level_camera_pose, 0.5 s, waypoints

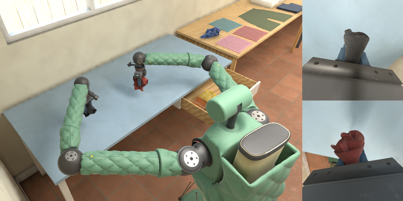R -88 1075 1422, 0 100 0, 29 0 96, 27. L -410 1067 1130, 0 100 0, -60 0 -80, 30. Base. Camera 2031, -1 66 75, 100 1 0
R478769605500600500529500596027 L397767532500600500440500420030 B500500500

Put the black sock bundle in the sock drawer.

R519767626501600501511499599026 L440766554500600500438500422029
